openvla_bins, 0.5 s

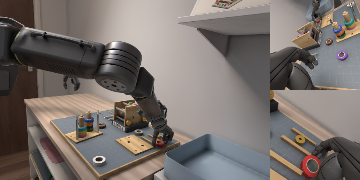R 107 229 777, -17 93 32, 77 -8 63, 53, tips 12 6 105, 20 72 105, 6 72 105, -8 34 55, -18 33 50. L -370 -11 1027, -6 98 20, -96 -11 25, 53, tips 12 -6 104, 20 -72 105, 6 -72 105, -8 -34 56, -18 -33 50. Base. Camera 401, 6 -98 -20

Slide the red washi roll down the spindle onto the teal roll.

128 128 128 128 128 128 124 128 135 128 128 124 128 128 122 128 128 128 128 128 128 128 128 128 128 128 128 128 166 128 128 128 128 128 128 128 128 128 128 128 128 128 128 128 128 128 128
